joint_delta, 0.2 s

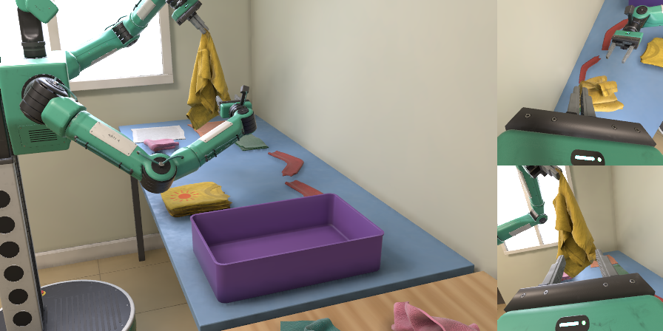R joints 53 27 -39 75 141 -62 -76, 698 -67 313, 0 98 17, 100 1 -1, 60. L joints 109 32 -69 92 82 -87 -18, 663 101 550, 61 -28 -74, -79 -27 -55, 4. Torso joints 637. Base. Camera 166 -1900 740, 30 89 -34, 95 -32 -2

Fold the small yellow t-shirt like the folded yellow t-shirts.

R494488504499501505493500 L500500500501499500500497 B500500500
